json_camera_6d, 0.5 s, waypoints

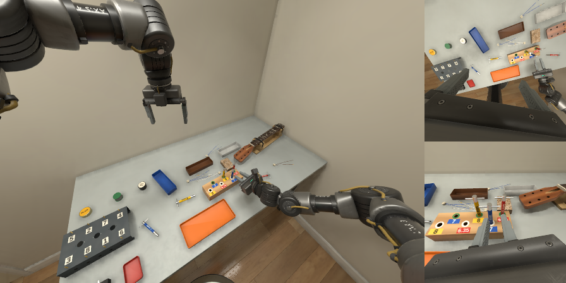R 150 188 782, -46 -19 87, 79 -53 31, 25. L -159 -79 524, 0 76 65, 100 -1 2, 110. Base. Camera 759, 0 -76 -65
{"right": {"position": [0.150, 0.188, 0.782], "rotation": [-0.401, -0.827, -0.393, 0.792, -0.529, 0.305], "gripper": 0.025}, "left": {"position": [-0.159, -0.079, 0.524], "rotation": [-0.021, -0.652, 0.758, 1.000, -0.014, 0.015], "gripper": 0.110}, "base": [0.000, 0.000, 0.000]}

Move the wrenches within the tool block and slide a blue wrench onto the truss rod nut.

{"right": {"position": [0.134, 0.192, 0.783], "rotation": [-0.077, -0.836, -0.543, 0.877, -0.316, 0.362], "gripper": 0.025}, "left": {"position": [-0.160, -0.079, 0.524], "rotation": [-0.021, -0.652, 0.758, 1.000, -0.014, 0.015], "gripper": 0.110}, "base": [0.000, 0.000, 0.000]}
